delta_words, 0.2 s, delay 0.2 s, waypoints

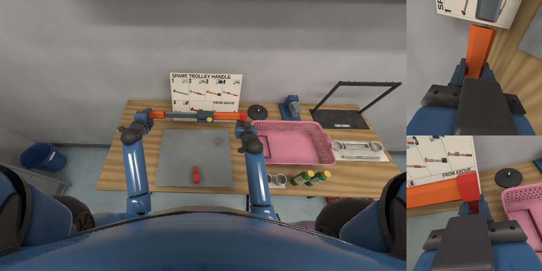R 201 671 477, -1 47 88, 100 3 0, 22. L -277 623 496, 0 47 88, -2 88 -47, 38. Base. Head 1 59. Camera 847, 0 86 51, 100 0 0

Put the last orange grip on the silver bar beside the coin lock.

R up 2 near 1 tipleft 1 close 22 L right 10 near 2 tipaway 0 close 38 B500500500 E499500
